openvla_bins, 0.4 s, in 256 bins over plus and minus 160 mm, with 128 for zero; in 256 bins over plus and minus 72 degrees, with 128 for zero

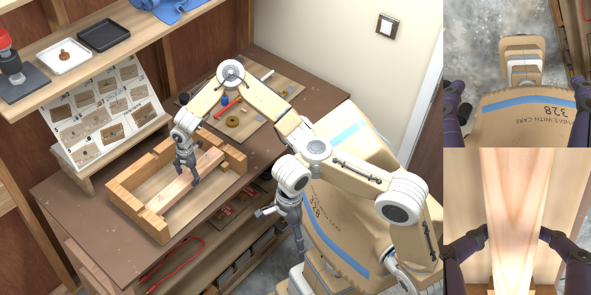R -125 116 1761, 2 71 70, 73 46 -50, 51, tips 0 -38 145, 0 29 146. L 164 217 1218, 5 68 74, -43 -65 62, 126, tips 0 75 146, 0 -74 147. Base. Camera 1446, -4 -67 -74

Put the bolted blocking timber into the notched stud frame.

128 131 131 128 128 128 72 128 128 128 128 128 128 128 128 128 128 128 128 255 128 128 128 128 128 128 128 128 128
